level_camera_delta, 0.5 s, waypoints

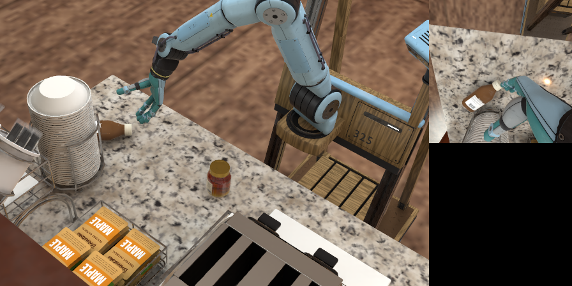R -202 1178 1326, -84 45 -29, 43 89 13, 96, tips 15 -12 123, 21 106 124, 4 106 125, -12 107 121, -28 101 104. Camera 2147, 3 71 70, 100 -5 0

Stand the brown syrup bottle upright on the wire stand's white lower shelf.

R484499495454553482500t500500500i500500500m500499500r500500500l499503498
